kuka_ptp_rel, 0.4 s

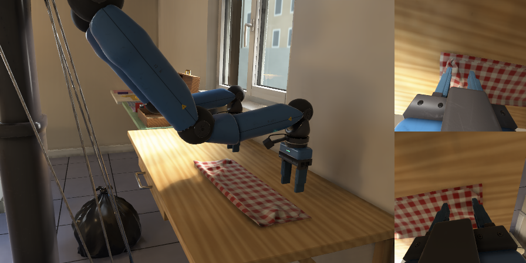R joints -1 32 68 0 -100 2, 623 -204 881, 0 0 -100, -1 -100 0, 56. L joints -2 32 68 0 -99 2, 622 195 878, 1 0 -100, -1 -100 0, 40. Torso joints 711. Base. Camera 42 -926 1264, 34 91 -25, 94 -34 2

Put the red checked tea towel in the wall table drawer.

R: PTP_REL {A1 -2.87, A2 -1.45, A3 2.27, A4 0.00, A5 -0.87, A6 2.86}
R: GRIP(60.9)
L: PTP_REL {A1 1.04, A2 -1.69, A3 4.40, A4 -0.76, A5 -0.99, A6 -7.89}
